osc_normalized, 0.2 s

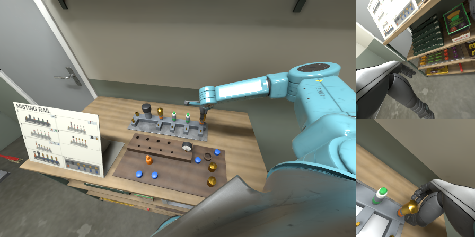R 467 -405 970, 0 -1 -100, 62 -78 0, 39, tips 15 20 124, 24 74 125, 6 74 126. L 150 400 754, 0 0 -100, -100 0 0, 96, tips 15 12 123, 21 -106 124, 4 -106 125. Base. Head -30 46. Camera 116 -40 1436, 61 -35 -71, -50 -87 0

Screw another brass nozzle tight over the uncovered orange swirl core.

[-0.003, 0.000, -0.006, 0.010, 0.007, 0.640, 0.18, 0.000, 0.000, 0.000, 0.000, 0.000, 0.000, 0.000, 0.000, 0.000, 0.000, 0.000, 0.000, 0.000, 0.000, 0.000, -1.00, 0.000, 0.000, 0.000, 0.000, 0.000, 0.000, 0.000, 0.000, 0.000, 0.000, 0.000, 0.000, 0.000, 0.000]
